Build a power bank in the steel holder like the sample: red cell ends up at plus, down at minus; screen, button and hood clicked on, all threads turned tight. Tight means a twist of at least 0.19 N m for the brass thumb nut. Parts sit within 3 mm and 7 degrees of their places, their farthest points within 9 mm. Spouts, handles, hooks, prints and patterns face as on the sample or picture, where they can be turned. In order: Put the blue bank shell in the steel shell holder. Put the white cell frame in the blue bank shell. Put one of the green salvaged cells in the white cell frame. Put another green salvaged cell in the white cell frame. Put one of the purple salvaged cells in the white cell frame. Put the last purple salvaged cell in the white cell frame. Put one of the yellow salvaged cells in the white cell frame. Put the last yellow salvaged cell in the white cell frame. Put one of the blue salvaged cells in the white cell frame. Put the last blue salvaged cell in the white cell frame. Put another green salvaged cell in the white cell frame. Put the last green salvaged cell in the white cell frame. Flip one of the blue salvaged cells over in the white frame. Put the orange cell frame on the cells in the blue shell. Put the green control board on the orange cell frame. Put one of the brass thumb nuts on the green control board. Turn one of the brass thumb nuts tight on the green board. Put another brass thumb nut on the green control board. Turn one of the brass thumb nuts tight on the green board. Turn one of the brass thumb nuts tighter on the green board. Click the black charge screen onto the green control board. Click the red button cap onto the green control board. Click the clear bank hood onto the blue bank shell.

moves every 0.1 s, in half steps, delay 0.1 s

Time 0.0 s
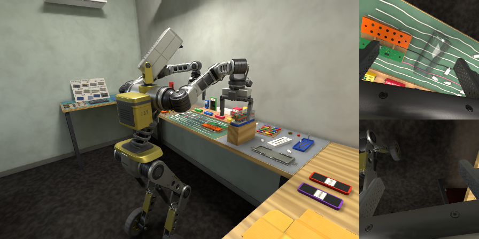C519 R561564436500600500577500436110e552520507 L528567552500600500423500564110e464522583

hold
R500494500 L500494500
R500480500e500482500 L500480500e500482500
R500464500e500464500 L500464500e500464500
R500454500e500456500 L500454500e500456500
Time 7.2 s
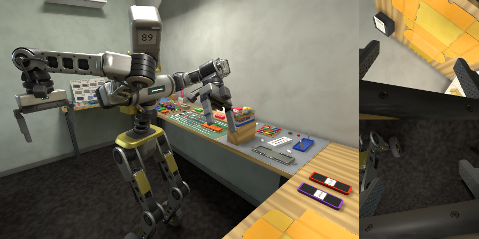C519 R402551376500600500437500422110e473507386 L534547370509567426571547552110e552513478

L506450449451524481500e511512511
L495448460452528480500e511512511
L483448472453534479500e511512511
L472454483455538477500e511514511
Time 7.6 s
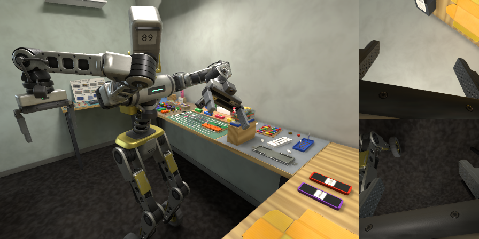C519 R403551376500600500437500422110e473507386 L534536360499536407585549518110e554516480

L463458494458542474500e511516511
L458460508458546469500e513518510
L457460520459548462500e511516511
L460472531462548453500e510516510
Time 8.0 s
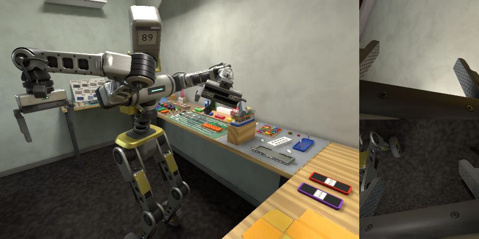C519 R403551376500600500437500422110e473507386 L526527360472507404592529475110e557519482

L467484535465544447500e507510507
L479500535472540443500e504502507
L490518535481536438500e503498506
L501536538488534436500e504502507
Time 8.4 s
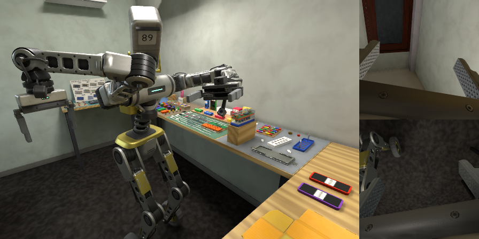C519 R402551376500600500437500422110e473507386 L520525367444503417581482444110e559521484

L511552540495532438500e503500506
L524566541502530439500e501496504
L538574544510528439500e501498504
L552578547514524441500e501496504
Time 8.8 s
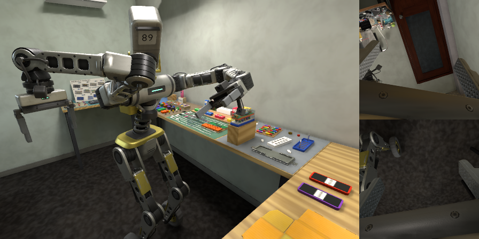C519 R403551376500600500437500422110e473507386 L524537376433531432548449429110e559521486

L563578550520522444500e500496506
L575574553523518446500e501496504
L582568554526514449500e501498504
L587560557529510452500e501500501
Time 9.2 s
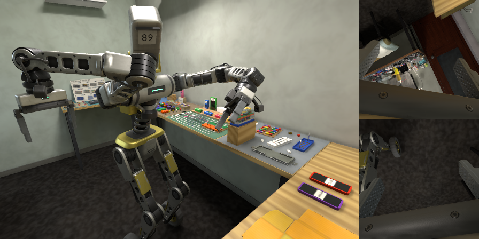C519 R403551376500600500437500422110e473507386 L539554387445566449514447416110e560520487

L589550558530506456500e500494503
L589542561531504461500e500496503
L586532561531502463500e500498500
L580524558530500468500e500500500
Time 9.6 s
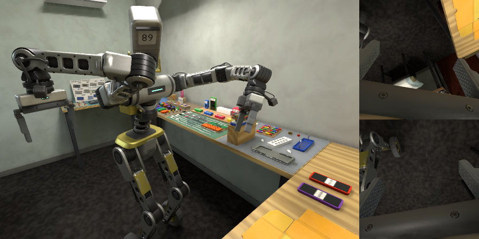C519 R402551376500600500437500422110e473507386 L559565400468590469495466406110e560520488

L572516556527498470500e501500501
L562512551524498476500e500498503
L555506547521496479500e501498501
L548502543518496482500e503500503
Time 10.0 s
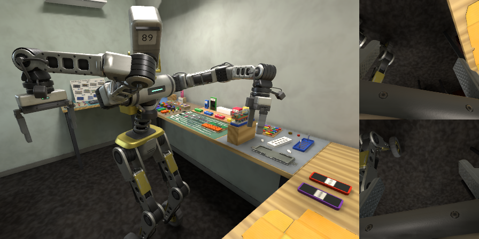C519 R403551376500600500437500422110e473507386 L574568412488599487491486401110e560520488

L539500534517496486500
L530500527513496490500
L518498518509498492500
L511500511506498494500
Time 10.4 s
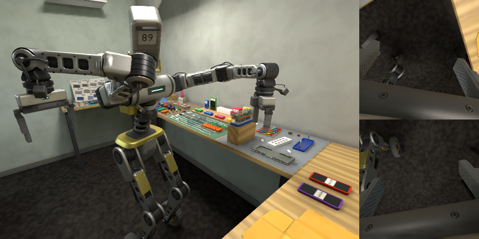C519 R403551376500600500437500422110e473507386 L582568419498600498493498400110e560519488

hold
L501500501
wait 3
R499500501
R494498506501500501500
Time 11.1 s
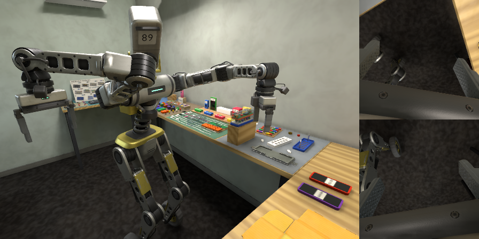C519 R403551376500600500437500422110e473507386 L583568420500600500494500400110e560518489

R487496513503498506500e494510491
R480494520504498507500e493518484
R473490527507498510500e490522479
R467486535510496513500e487526476
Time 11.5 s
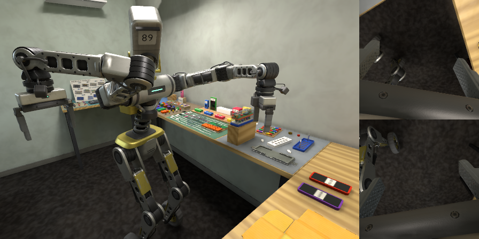C519 R400550379497600502438500422110e472508384 L583568420500600500494500400110e560519489

R464482544511496514500e485530473
R464476552514496517500e482536470
R466470559515496518500e479542467
R470466566518494521500e470548467
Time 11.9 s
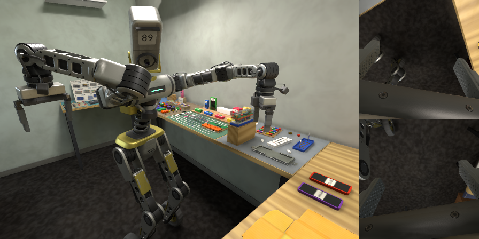C519 R393546388486598510440500420110e469515378 L583568420500600500494500400110e560518489

R476458572521494521500e465552464
R484452575523496523500e462556464
R495450575525496523500e454558467
R510446575528496523500e446562469
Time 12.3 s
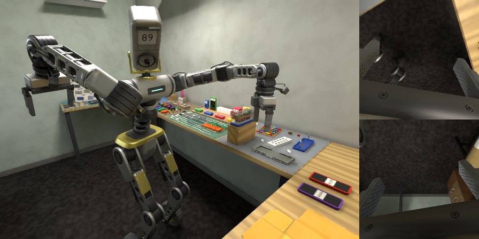C519 R387537404470592524443502418110e461526371 L583568420500600500494500400110e560518489

R525446574531496523500e442564473
R539446574532498521500e432560474
R555450572534504523500e422558478
R573452571538512524500e415558483
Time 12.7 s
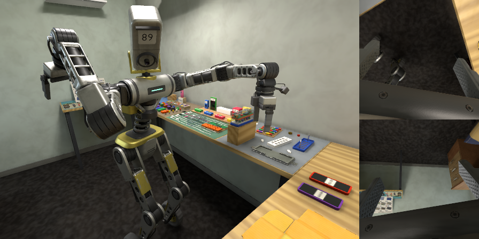C519 R393525420454578542444511418110e449539365 L583568420500600500494500400110e560518489

R600454573542528526500e408550490
R630460571542548523500e402536495
R655470560535566521500e405524498
R672484538527580519500e412512502
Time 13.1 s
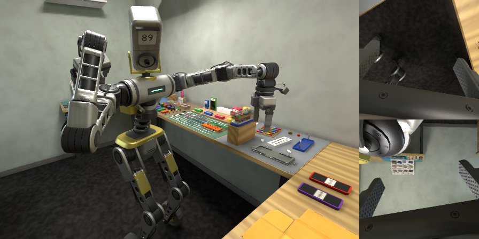C519 R415515435453552571426522436110e429549363 L583568420500600500494500400110e560519489

R682504511518584516500e425500507
R683522485507582510500e435490505
R670542464494576503500e449480505
R643558454479560493500e467474501
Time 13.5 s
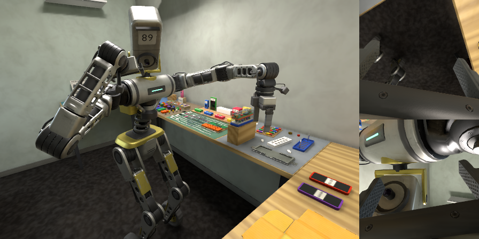C519 R453516438498537593402517491110e414550364 L583568420500600500494500400110e560518489

R601566462463530483500e494470494
R554562483453498479500e521464490
R520552497451478479500e528462489
R501546501452470480500e533458493
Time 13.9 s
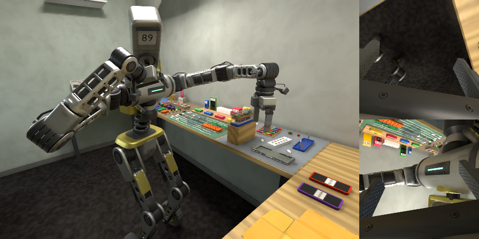C519 R475530431522557579404527508110e412544363 L583568420500600500494500400110e560519489

R494542500453466484500e533458493
R494536494455466488500e533452496 Le500500500
R494532489456468490500e531452500
R494528486458470491500e525456500
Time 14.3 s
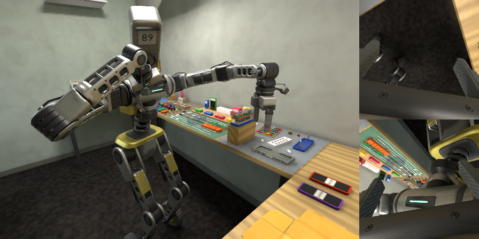C519 R475539430513580559410535472110e419534361 L583568420500600500494500400110e560518489

R496526482460470494500e520452503
R496522479463474497500e517454506
R494516477465476498500e513458504
R496512476467478498500e511462506
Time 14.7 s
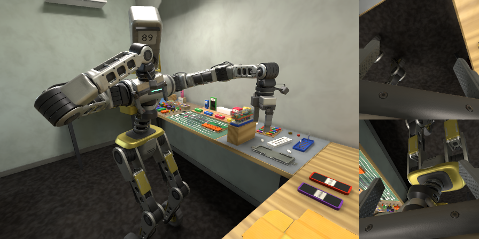C519 R474545426506594534421526444110e424524362 L583568420500600500494500400110e560519489

R496510476472480500500e508464509
R496508479476484501500e506468509
R497504480479488501500e507474507
R497502483482490501500e504476507
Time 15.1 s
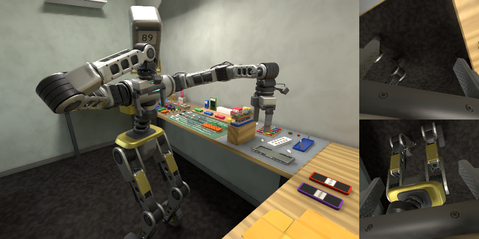C519 R473547421502599514431511428110e426516363 L583568420500600500494500400110e560519489

R497502486484490501500e503480506
R499500490487492501500e504484504
R499500493
R499500496497500500500
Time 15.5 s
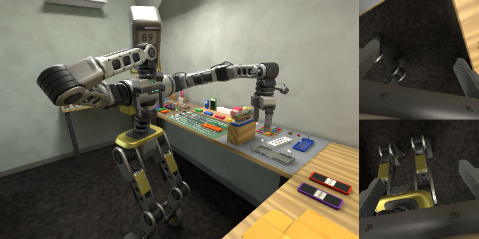C519 R472548418500600501436501423110e427512365 L583568420500600500494500400110e560519489

hold
hold
hold
B502500500
B510500500
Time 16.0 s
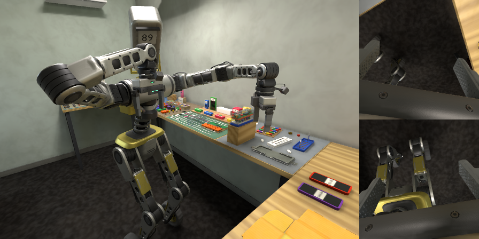C519 R472548418500600500437500423110e427512365 L583568420500600500494500400110e560519489

B522500500
B534500500
R506502497 B544500500
B552500500
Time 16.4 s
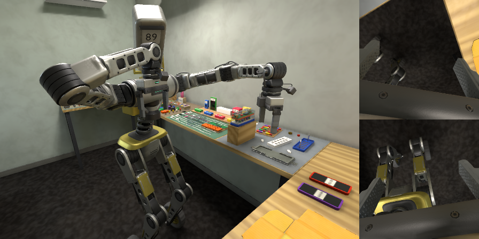C519 R479548412500600500436500423110e434512359 L590568415500600500494500400110e567519483

B558500500
B563500500
B564500500
B563500501
